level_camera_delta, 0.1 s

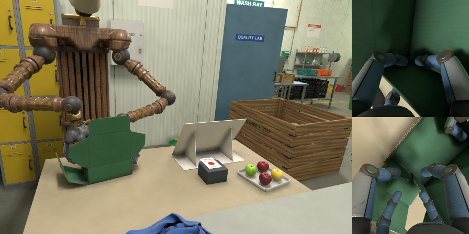R -434 576 1094, 10 99 8, 51 1 -86, 71, tips 0 -44 179, 46 0 179, 0 46 179, -45 0 179. L -214 650 1165, 28 71 -65, -92 38 2, 16, tips 0 28 175, 24 2 174, -3 -8 175, -17 1 174. Base. Camera 682, 2 29 96, 100 -5 0

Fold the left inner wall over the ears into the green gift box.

R499513502500500501503t500497500i500500500m499501501r500500500 L498520504489503496485t500501500i498498499m503508495r503499498 B500500500
